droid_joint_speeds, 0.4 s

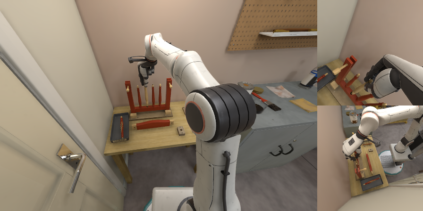R joints -18 16 76 -12 60 -22, 694 248 292, 0 1 -100, 92 39 0, 4, tips 21 52 177, 34 75 179, 9 78 178, -14 61 80, -31 59 73. Torso joints 366. Base. Head 0 41. Camera 26 157 680, 75 0 -66, 0 -100 0

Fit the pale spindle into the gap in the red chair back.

[-0.01, 0.00, 0.08, 0.02, -0.09, 0.03, 1.00, 0.000, 0.000, 0.000, 0.000, 0.000, 0.000, 0.000, 0.000, 0.000, 0.000, 0.000, 0.000, 0.000, 0.000, 0.000, 0.000, 0.000, 0.000, 0.000, 0.00, 0.00]
